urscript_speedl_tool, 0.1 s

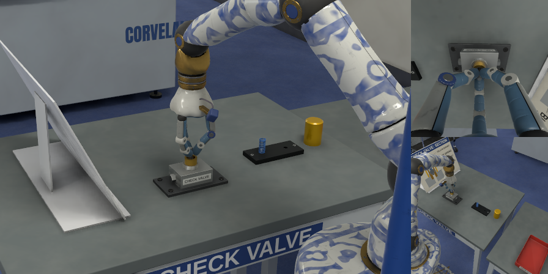R -14 653 1354, 0 100 1, -100 0 1, 4, tips 0 -9 146, 8 4 146, -10 5 146. Base. Camera 738, 1 42 91, 100 -3 0

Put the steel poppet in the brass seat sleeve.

speedl(in_tool([0.000, 0.000, 0.000, 0.00, 0.00, 0.00]), a=5)
rq_move(251)
set_thumb([0.000, -0.032, 0.010])
set_index([0.050, 0.020, 0.020])
set_middle([-0.051, 0.019, 0.020])
set_base([0.000, 0.000, 0.00])
